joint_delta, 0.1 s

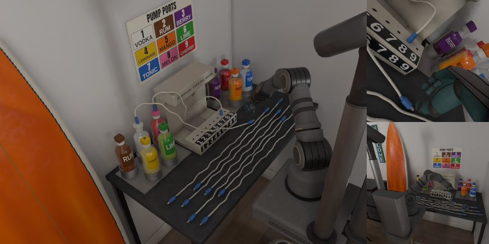R joints 46 45 6 89 28 12 -53, 500 -341 80, -4 -10 -99, 95 -32 0, 24, tips 12 21 104, 20 58 106, 5 58 105. Torso joints 577. Base. Camera -172 797 1072, 56 -55 -62, -75 -65 -11

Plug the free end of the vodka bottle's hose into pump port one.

R522511523490502503487500t500500500m500499500 B500500500
